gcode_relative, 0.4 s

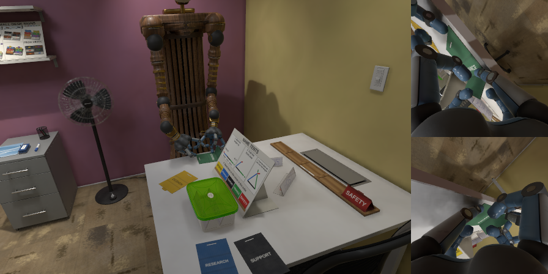R 601 -132 13, 6 58 -81, 8 81 59, 13, tips 0 2 177, 34 0 132, 0 35 132, -34 0 132. L 606 -4 12, 64 -30 -70, -74 -2 -67, 10, tips 0 -4 176, 34 0 132, 0 -34 132, -34 0 132. Base. Camera 2014 -464 814, -87 26 -42, 31 95 -5

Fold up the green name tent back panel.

T1 G91 G1 X0.7 Y5.6 Z11.6 A0.0 B0.0 C0.0 S17.7
T1 M100 (thumb) 0.0 -1.2 1.1
T2 G91 G1 X0.0 Y0.0 Z0.0 A0.0 B0.0 C0.0 S19.6
T2 M100 (thumb) 0.0 1.1 0.8
